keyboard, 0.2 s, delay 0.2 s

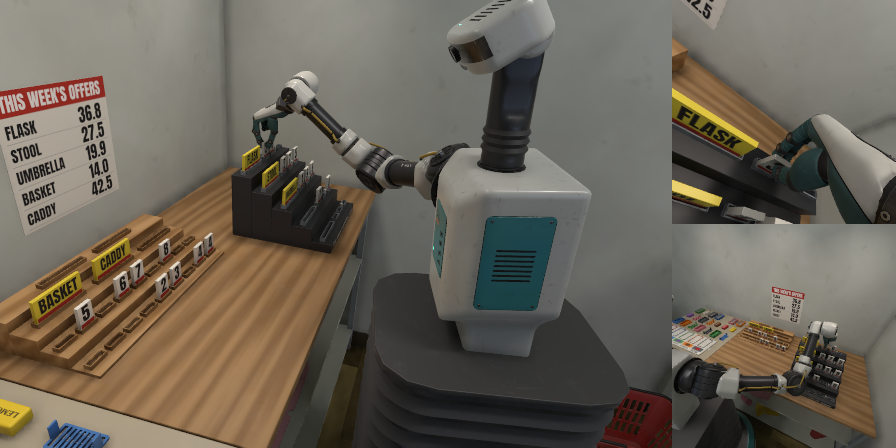R -184 379 1277, -4 99 15, -94 -9 32, 5, tips 15 36 125, 25 55 127, 7 57 125, -10 43 56, -22 41 51. Base. Camera 619, 4 44 89, 100 -9 0

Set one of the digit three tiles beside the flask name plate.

> a2 r14 s2 z17 thumb 0 -1 -1 index -1 2 -1 middle 0 2 0 ring 0 -2 4 little 0 0 2
